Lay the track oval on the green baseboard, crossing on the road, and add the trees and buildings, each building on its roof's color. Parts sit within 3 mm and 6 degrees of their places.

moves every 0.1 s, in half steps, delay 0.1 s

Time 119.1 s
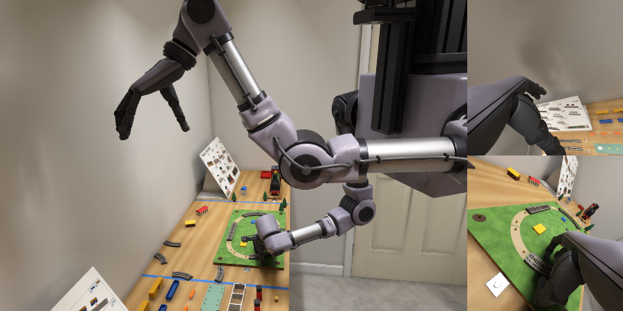C518 R516686492500600499492501600021t515521608i523571609m505544568r489541561l473538555e599627473 L459533394500600500597500524096t515512623i526395624m505394625r484394622l460398603e531548379

R479470491500506500500m500500504r500499503l500500503
R459466480500512500500r500500502l500500502
R437470469502516499500
R423478462502520499500m500500501r500500501
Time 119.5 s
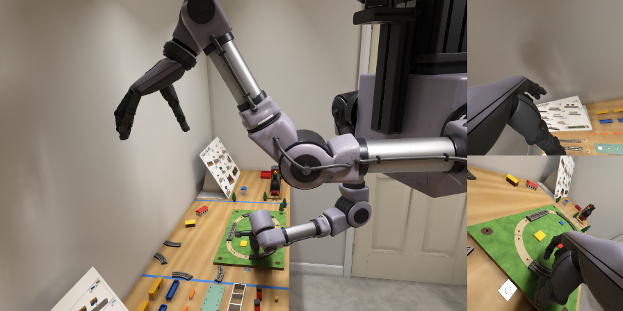C518 R510680490500600499498501600020t515522608i523571609m505544573r489540565l473538559e594628471 L459533394500600500597500524096t515512623i526395624m505394625r484394622l460398603e531548379

R413486459500522500500
R411492459500524500500
R415496460500524500500
R417498460500522500500
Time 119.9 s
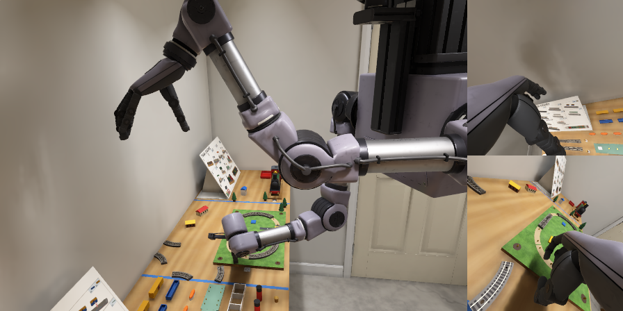C518 R491677481500600500515500599020t515523608i523571609m505544574r489540566l473538559e572625464 L459533394500600500597500524096t515512623i526395624m505394625r484394622l460398603e531548379

R426502464500520500500
R437504469502518500500
R457510480500512500500
R474510488500506500500
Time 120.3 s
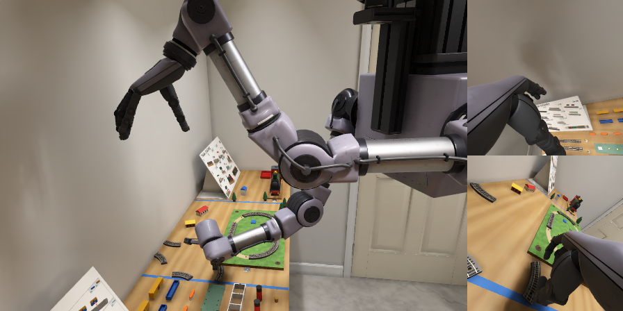C518 R476678473500600500529500596020t515523608i523571609m505544574r489540566l473538559e550617457 L459533394500600500597500524096t515512623i526395624m505394625r484394622l460398603e531548379

R491506496
hold
R500502500
hold
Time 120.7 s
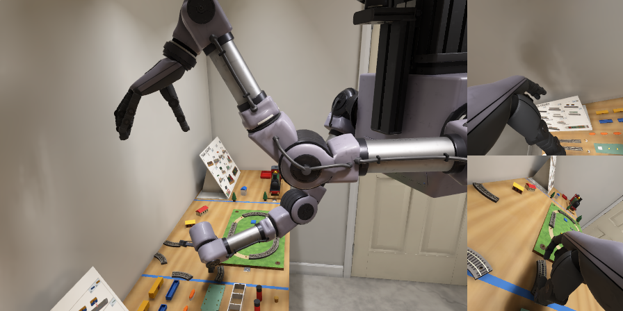C518 R474679473500600500531499595020t515523608i523570609m505544574r489540566l473538559e545614456 L459533394500600500597500524096t515512623i526395624m505394625r484394622l460398603e531548379

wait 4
R502500499
hold
hold
hold
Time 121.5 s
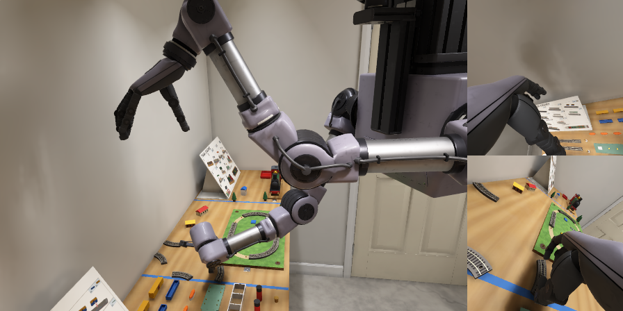C518 R474679472500600500531500595020t515523608i523570609m505544574r489540566l473538559e546614456 L459533394500600500597500524096t515512623i526395624m505394625r484394622l460398603e531548379

B501499500
B508496500
B522490499
B536484498
B546480498
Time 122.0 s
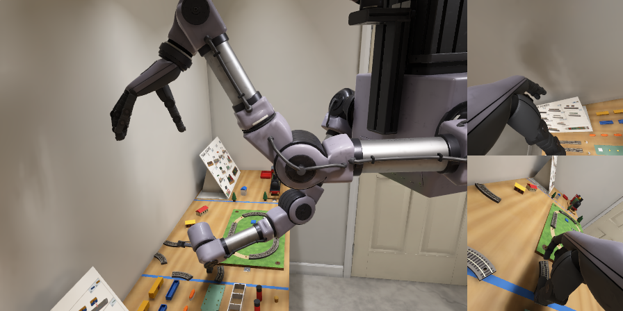C518 R471679473501600500531500595020t515523608i523570609m505544574r489540566l473538559e542614457 L455533395500600500597500524096t515512623i526395624m505394625r484394622l460398603e526548380

B547479498
B542482498
B532486498
B517492499
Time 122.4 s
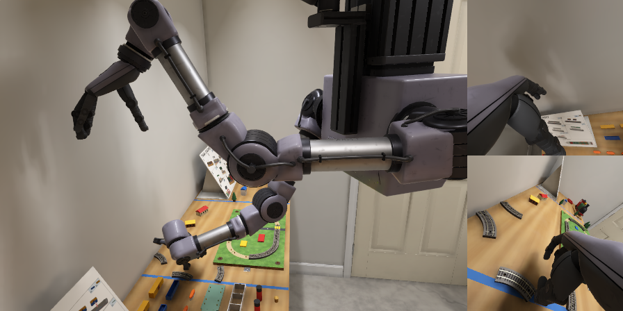C518 R449679478500600500531500595020t515523608i523570609m505544574r489540566l473538559e521614461 L434533399500600500597500523096t515512623i526395624m505394625r484394622l460398603e505548384

hold
hold
hold
hold
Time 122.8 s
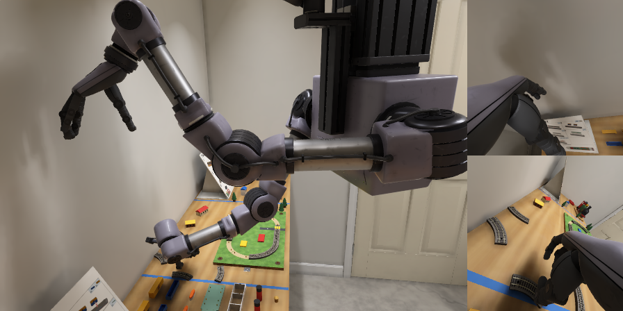C518 R445679479501600500532500595020t515523608i523570609m505544574r489540566l473538559e516614462 L429533401500600500597500523096t515512623i526395624m505394625r484394622l460398603e500548385

hold
R500502500
R498516500
R499530498500502502500
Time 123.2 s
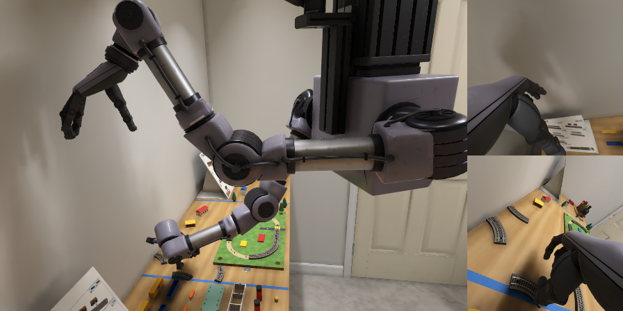C518 R445679479500600500532500595020t515523608i523570609m505544574r489540566l473538559e516614462 L429533401500600500597500523096t515512623i526395624m505394625r484394622l460398603e501548385

R499538498
R500536500498502500500
R500524502
R500514502
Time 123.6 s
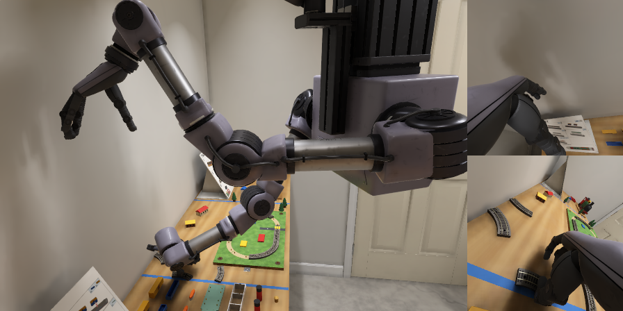C518 R445687479500600499533500594020t515523608i523570609m505544574r489540566l473538559e513612462 L429533401500600500597500523096t515512623i526395624m505394625r484394622l460398603e501548385

hold
R504508501
R501506506t500498502
R499506512
R498506518
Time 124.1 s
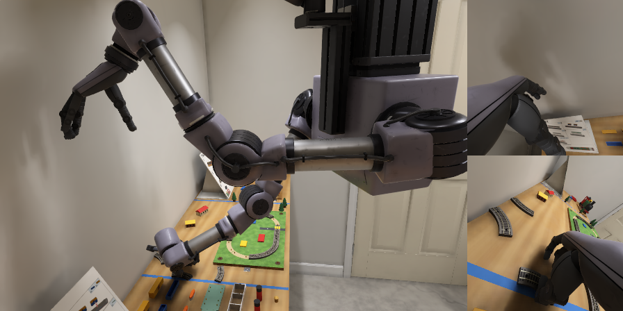C518 R444687479500600499533501594019t515523607i523570609m505544574r489540566l473538559e512611462 L429533401500600500597500523096t515512623i526395624m505394625r484394622l460398603e501548385

R497506520t501498503
R497506520
R500506516t501498503
R502508509t501498503
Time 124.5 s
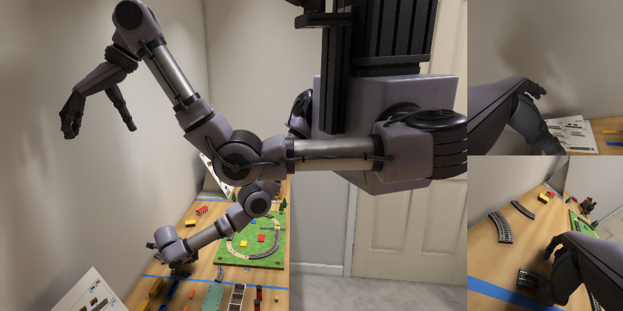C518 R442687483499600499533501594020t515522607i523570609m505544574r489540566l473538559e511611464 L429533401500600500597500523096t515512623i526395624m505394625r484394622l460398603e501548385

R503506503
R504498499
R505488497t500497503
R502478482502504499500
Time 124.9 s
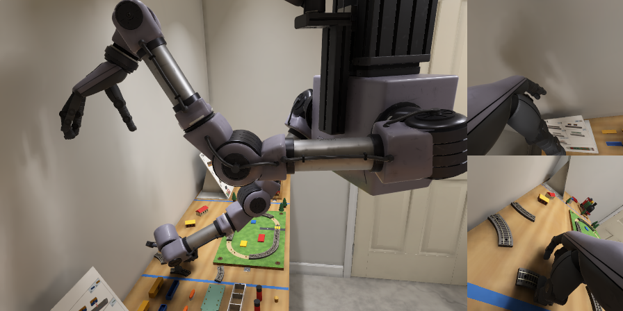C518 R442687484499600499533501594020t516522609i523570609m505544574r489540566l473538559e511611465 L429533401500600500597500523096t515512623i526395624m505394625r484394622l460398603e501548385

R497474470504506499500t500500499
R495482470502506499500t500502498
R497490479502504499500
hold
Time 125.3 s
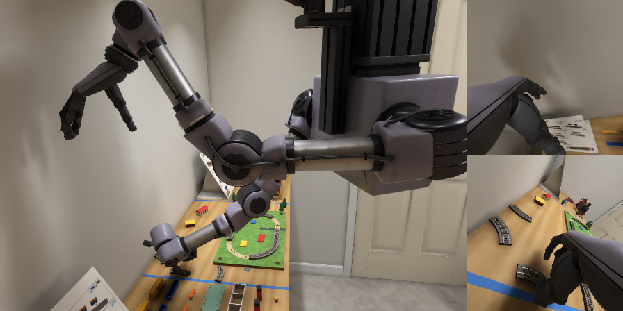C518 R442683479500600501536499593021t516521609i523570609m505544574r489540566l473538559e510609462 L429533400500600500597500523096t515512623i526395624m505394625r484394622l460398603e501548385

R499498498500502500500
hold
hold
R497492522500498500500
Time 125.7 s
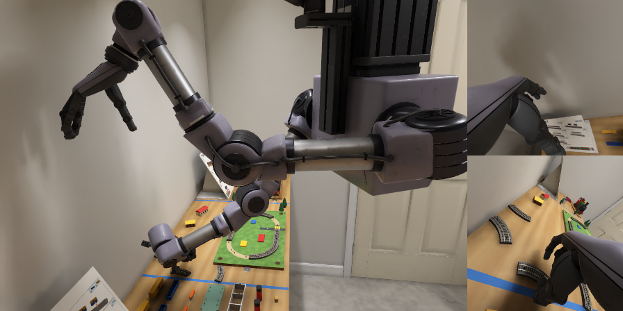C518 R442682478501600501538499593020t516522609i523570609m505544574r489540566l473538559e509608461 L429533401500600500597500523096t515512623i526395624m505394625r484394622l460398603e501548385

R492480545
R488474559500498500500
R489476557
R491484547500498500500
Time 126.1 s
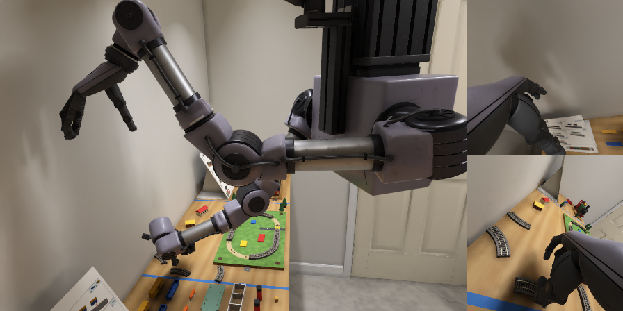C518 R440678486500600501536499593020t516522609i523570609m505544574r489540566l473538559e510610466 L429533401500600500597500523096t515512623i526395624m505394625r484394622l460398603e501548385

R495492532
R497498514
hold
hold
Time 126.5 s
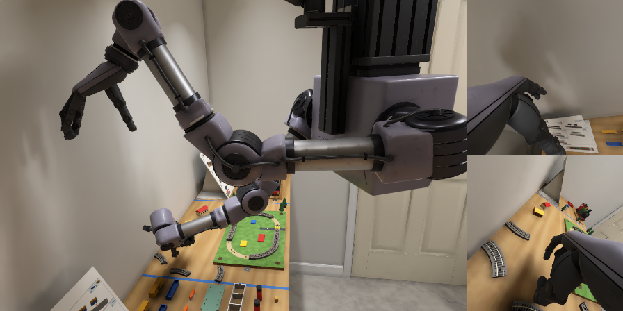C518 R439676493500600501536499593020t516522609i523570609m505544574r489540566l473538559e510611470 L429533401500600500597500523096t515512623i526395624m505394625r484394622l460398603e501548385

hold
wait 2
B501503498
B504512493
B508525487
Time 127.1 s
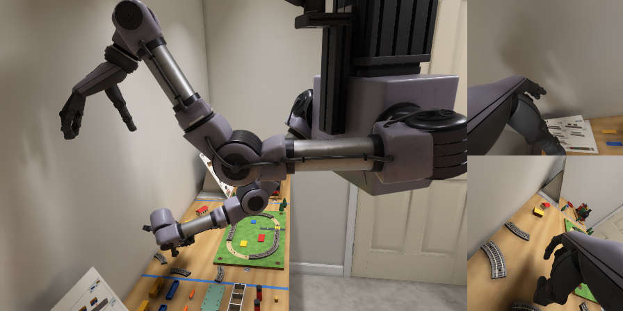C518 R439676493500600501536499593020t516522609i523570609m505544574r489540566l473538559e509611470 L429533400500600500597500522096t515512623i526395624m505394625r484394622l460398603e501548385

B512538480
B516548474
B519555470
B521558469
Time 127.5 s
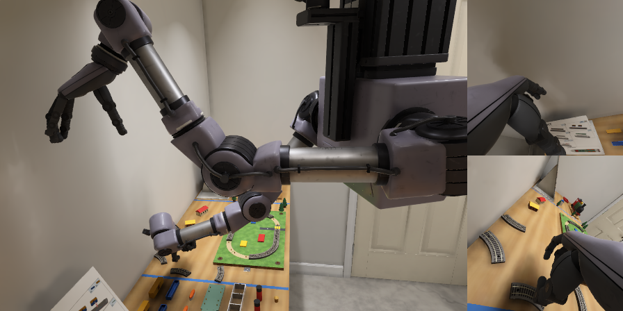C518 R442676484500600501542499591020t516522609i523570609m505544574r489540566l473538559e511611458 L426533392500600500599500516096t515512623i526395624m505394625r484394622l460398603e497548374

B521557469
B519554470
B517548473
B513539479
